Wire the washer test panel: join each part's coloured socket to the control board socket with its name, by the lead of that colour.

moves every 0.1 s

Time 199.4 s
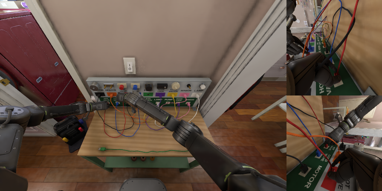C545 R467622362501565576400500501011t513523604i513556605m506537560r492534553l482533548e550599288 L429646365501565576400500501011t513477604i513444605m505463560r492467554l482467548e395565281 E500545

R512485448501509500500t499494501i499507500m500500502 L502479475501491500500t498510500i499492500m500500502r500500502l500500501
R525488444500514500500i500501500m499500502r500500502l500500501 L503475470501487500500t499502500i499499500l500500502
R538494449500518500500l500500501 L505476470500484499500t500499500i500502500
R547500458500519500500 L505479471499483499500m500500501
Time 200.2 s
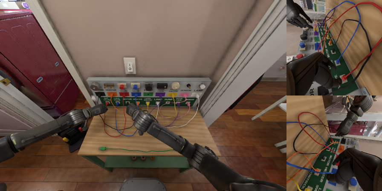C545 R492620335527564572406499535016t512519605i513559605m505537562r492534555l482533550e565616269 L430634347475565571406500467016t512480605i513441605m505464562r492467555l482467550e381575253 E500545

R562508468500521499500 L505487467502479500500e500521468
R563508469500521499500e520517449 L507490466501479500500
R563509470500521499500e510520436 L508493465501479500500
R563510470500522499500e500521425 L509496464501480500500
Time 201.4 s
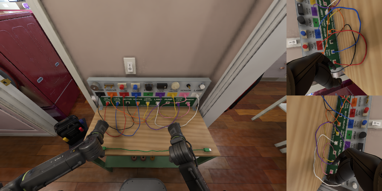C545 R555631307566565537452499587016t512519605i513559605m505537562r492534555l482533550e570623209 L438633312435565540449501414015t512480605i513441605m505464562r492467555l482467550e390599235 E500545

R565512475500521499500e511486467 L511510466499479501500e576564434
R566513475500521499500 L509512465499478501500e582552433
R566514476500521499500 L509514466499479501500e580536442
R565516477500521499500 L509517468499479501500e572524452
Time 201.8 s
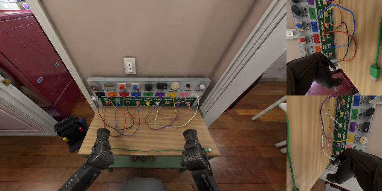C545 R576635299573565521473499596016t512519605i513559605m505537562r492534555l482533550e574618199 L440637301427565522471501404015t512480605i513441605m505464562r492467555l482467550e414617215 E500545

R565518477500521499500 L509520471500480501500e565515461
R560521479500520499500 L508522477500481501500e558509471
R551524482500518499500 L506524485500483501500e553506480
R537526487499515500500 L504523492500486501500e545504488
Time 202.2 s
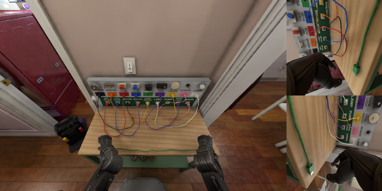C545 R595642292576564505494499600016t512519605i513559605m505537562r492534555l482533550e575615194 L442644293424564506493500400015t512480605i513441605m505464562r492467555l482467550e434621204 E500545

R521525493499510500500 L502519497500491500500e533502493
R508520497 L500513500e520501496
R501512499
L499503500500500500500
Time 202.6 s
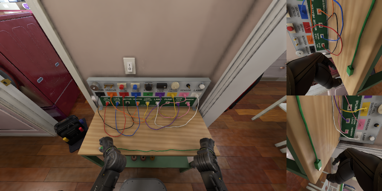C545 R599648290576564499501500600016t512519605i513559605m505537562r492534555l482533550e573616193 L442648292424564501499500400015t512480605i513441605m505464562r492467555l482467550e443622201 E500545

hold
hold
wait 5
R499500500 L498500501
hold
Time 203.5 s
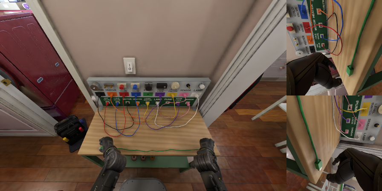C545 R599649290576564499501500600016t512519605i513559605m505537562r492534555l482533550e573616194 L442648293423564501498500400015t512480605i513441605m505464562r492467555l482467550e443622201 E500545

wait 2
R499499500
L500500500
hold
R499503501 L499504500e505500499
R499510501 L499510501e507499498
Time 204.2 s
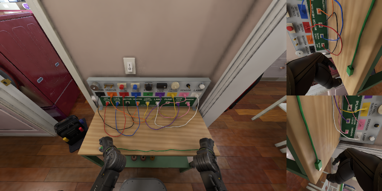C545 R599649291576564499501500600016t512519605i513559605m505537562r492534555l482533550e572616194 L442649293423564501498500400015t512480605i513441605m505464562r492467555l482467550e443622201 E500545

R499518501501501499500 L499519501
R499524501e496502503 L499525501
R499525501e500502503 L499526500
R499521500500500500500 L499522500
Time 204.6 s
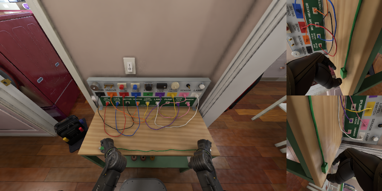C545 R598656291577564499502499600016t512519605i513559605m505537562r492534555l482533550e571617195 L441656293423564501499500400015t512480605i513441605m505464562r492467555l482467550e444622201 E500545

R500514500 L499515500499500500500
hold
R500503500
hold
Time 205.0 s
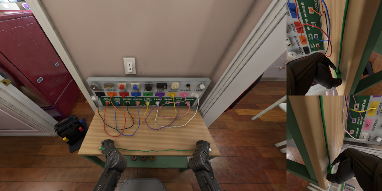C545 R598659291577564499502500600016t512519605i513559605m505537562r492534555l482533550e571617195 L441660293423564501499499400015t512480605i513441605m505464562r492467555l482467550e444622202 E500545

hold
hold
Rt501504499i500499500 Lt500497500i500502500
Rt501507499i500493500 Lt500492500i500507500
Rt500506500i500490501 Lt500495500i500505500
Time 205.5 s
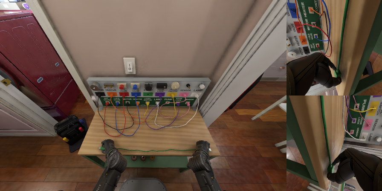C545 R598659291577564499502500600010t513523604i513556605m505537562r492534555l482533550e571617195 L441660293423564501499499400009t512476605i513445605m505464562r492467555l482467550e444622202 E500545

Rt500504500i500491500 Lt501494499i501505499m500500499l500500499
Rt500503500 Lt500499500i500501500m500499500l501500500
Rt500503499
Rt501508497i501492497m500500498r500500499l500500499 Lt500494499i500506499m500500499
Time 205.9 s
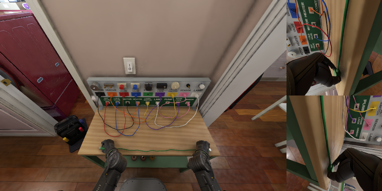C545 R598659291577564499502500600007t513524605i513552606m505537562r492534555l482533550e571617195 L441660293423564501499499400008t513475605i513446605m505463562r492467555l483467550e444622202 E500545

Rt501513496i502488496m500500497r500500497l501500498 Lt501489497i501511497m500500497r500500498l500500498
R499498500t501513496i502487495 L500499500t501488496i502512496
R498491500i502488496m500500497l501500498 L501491500t501487496i502512496m500500497r500500497
R497482500500499500500r500500498l500500498 L503481500m500500497l501500498
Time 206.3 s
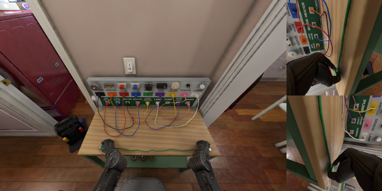C545 R598658291577564499502500600006t513525604i513551605m505537559r492534552l483533547e571617195 L441658293423564501499499400005t513473604i513448605m505463559r492467553l482467548e444622202 E500545

R495471502500495500500m500500497r499500498 L506469503501505500500r500500498
R492464506500490500500r499500498l500500498 L510462508501510500500m500500497r500500498l501500498
R489463516501484499500 L515460517501516501500
R485466527501480499500m500500498r500500498l500501498 L520463526501520501500m500500498r499500498l500500498
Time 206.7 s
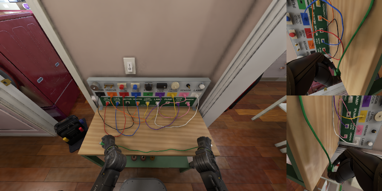C545 R595647294577564509490499599006t513525604i513551605m505537557r491534550l482533545e576615194 L445646297424564510487500401005t512473604i513448605m506463555r492467551l483467546e443622202 E500545

R483472536501477499500 L523468534501522501500m500500498r499500498l500500498
R483477540501476499500 L525472539501523501500
R483481542501476499500m500500498r500501498l500501499 L526475542501524501500
R482483543501476500500 L526477542501524501500m500499498r500499499l500499499
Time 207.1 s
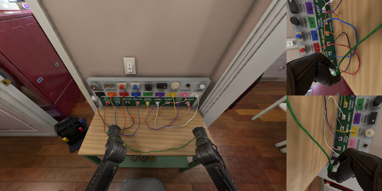C545 R590639308572563529464499593006t513525604i513551605m505537555r492534548l482534544e588614202 L454637310428563530461500408005t512473604i513448605m506463554r492467549l483467544e440625211 E500545

R481485544501476500500 L527478542501524501500e485505545
R480486544501476500500m500501498r500501499l500501499 L528479541501524500500e485503547
R478487543501476500500 L530481540501524500500
R475487541501476500500 L532482538501524500500
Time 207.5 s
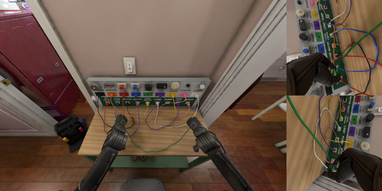C545 R582635323562562548440498580007t513525604i513551605m505538553r492535547l481535543e600611215 L464630324438562549438501422006t512473604i513448605m506462552r492466548l482466544e436626226 E500545

R472489538501476500500 L535484536501524500500r500499499l500499499
R469490536501476500500 L537484534501524500500
R464492531501476500500 L540487531500524500500
R460494527501476500500 L543488528500524500500
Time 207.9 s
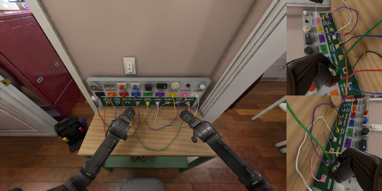C545 R571632335548561563421498561007t513525604i513551605m505538552r492535547l481535543e607607229 L477625336453561564419500441006t512473604i513448605m506462552r492465547l482465543e434625241 E500545

R456496522501476500500 L546490525501524500500
R455499520501476500500 L548492522501524500500r500499500
R456503521501476500500 L549494520501524500500
R459508525501475500500 L549495520500524500500
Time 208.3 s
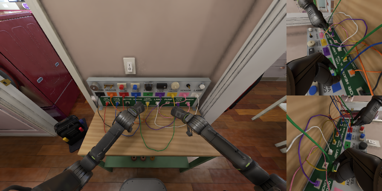C545 R556632343529560574407499538007t513525604i513551605m505538552r492535547l481535543e609604241 L494623344471560575406500465006t512473604i513448605m506462552r492465547l482465543e435622254 E500545

R470515531501475500500 L548496522500524500500
R482520536501476500500 L545498525500524500500
R494520536501479500500 L534500527500521500500
R500517532500482500500 L522502527500518500500
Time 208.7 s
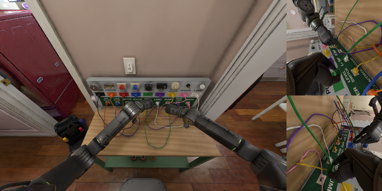C545 R549638354508559580401499511007t513525604i513551605m505538552r492535547l481535543e610596257 L509622352491559580401498490006t512473604i513448605m506462552r492464547l482465543e437616268 E500545

R504513526500487500500e503455548 L511503525500514499500
R506509521501492499500 L504503522500509499500
R504506515e495482523 L500502517500505499500
R501502508e495493513
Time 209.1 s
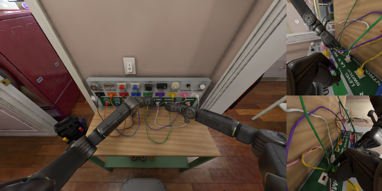C545 R550642361501558581400499502007t513525604i513551605m505538552r492535547l481535543e611584270 L511623360499559580400499500006t512473604i513448605m506462552r492464547l482465543e436611275 E500545

Re496499506
hold
R498499499
hold
hold
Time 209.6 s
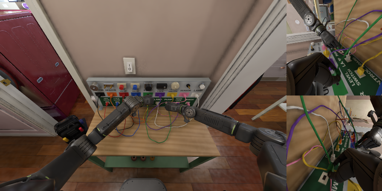C545 R550642362501559581400499502007t513525604i513551605m505538552r492535547l481535543e610583271 L511623360500559580400499501006t512473604i513448605m506462552r492464547l482465543e436610276 E500545

hold
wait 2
R498498498 L499499498
R498498497
L499499498
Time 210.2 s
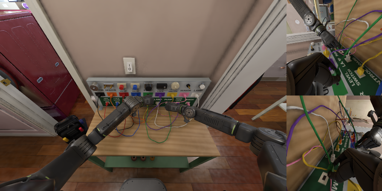C545 R550642362501559581400499502007t513525604i513551605m505538552r492535547l481535543e610583271 L511623360500559580400499501006t512473604i513448605m506462552r492464547l482465543e436610276 E500545

hold
hold
hold
R497498489
R495497478
